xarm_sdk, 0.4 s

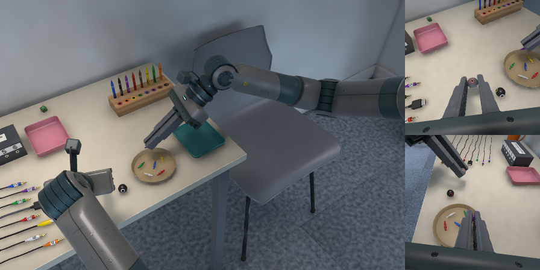R 693 -319 823, 63 46 -63, 57 -82 -2, 5. L 799 -185 819, 25 -67 -70, -92 -38 4, 22. Camera 432 305 1519, 13 -69 -71, -98 -19 0
right.set_servo_cartesian([692.6, -318.9, 822.7, -177.9, -51.3, 33.2])
right.set_gripper_position(32)
left.set_servo_cartesian([798.6, -185.4, 818.7, 176.8, -45.8, -65.2])
left.set_gripper_position(147)

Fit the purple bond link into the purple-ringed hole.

right.set_servo_cartesian([678.1, -351.1, 864.7, -171.5, -64.7, 39.6])
right.set_gripper_position(0)
left.set_servo_cartesian([759.0, -208.1, 869.6, 163.7, -57.7, -62.2])
left.set_gripper_position(0)
